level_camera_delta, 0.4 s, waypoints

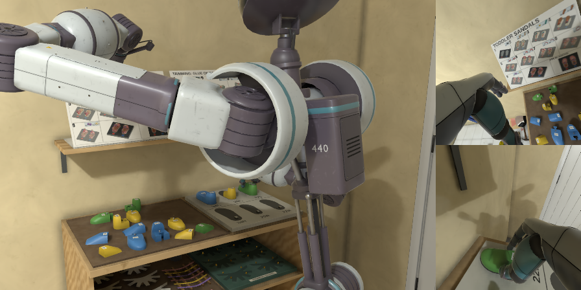R 153 624 1931, -19 90 40, 88 -3 47, 25, tips 22 26 153, 23 86 155, 9 56 78. L -348 169 1349, 0 100 0, 77 0 -64, 119, tips 22 14 152, 30 -130 154, 6 -130 154. Camera 688, 0 22 98, 100 0 0

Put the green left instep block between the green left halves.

R505481489500496500514t499490500i498512500m500498509 L500500501
